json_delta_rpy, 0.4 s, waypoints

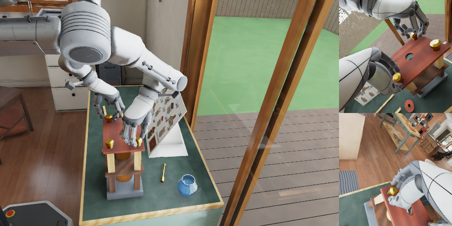R 605 -179 286, 0 0 -100, -76 -65 0, 31, tips 15 27 134, 25 74 135, 7 74 135, -11 44 71. L 510 -35 286, 0 0 -100, -98 18 0, 31, tips 15 -27 134, 25 -74 135, 6 -74 135, -11 -44 71. Base. Camera 518 -844 866, 23 79 -57, 97 -21 9

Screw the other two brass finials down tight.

{"right": {"position": {"x": 0.8, "y": 0.4, "z": -0.1}, "rotation": {"roll": -0.1, "pitch": -0.4, "yaw": -0.6}, "grip": 0.21, "thumb": {"thumb_x": 1.0, "thumb_y": 4.0, "thumb_z": 0.0}, "index": {"index_x": 0.0, "index_y": -5.0, "index_z": 0.0}, "middle": {"middle_x": 0.0, "middle_y": -4.0, "middle_z": 0.0}, "ring": {"ring_x": 0.0, "ring_y": 0.0, "ring_z": 0.1}}, "left": {"position": {"x": 1.6, "y": -0.8, "z": 0.1}, "rotation": {"roll": 0.5, "pitch": -0.5, "yaw": 0.0}, "grip": 0.21, "thumb": {"thumb_x": 1.0, "thumb_y": -4.0, "thumb_z": 0.0}, "index": {"index_x": 0.0, "index_y": 5.0, "index_z": 0.0}, "middle": {"middle_x": 0.0, "middle_y": 4.0, "middle_z": 0.0}, "ring": {"ring_x": 0.0, "ring_y": 0.1, "ring_z": -0.6}}}
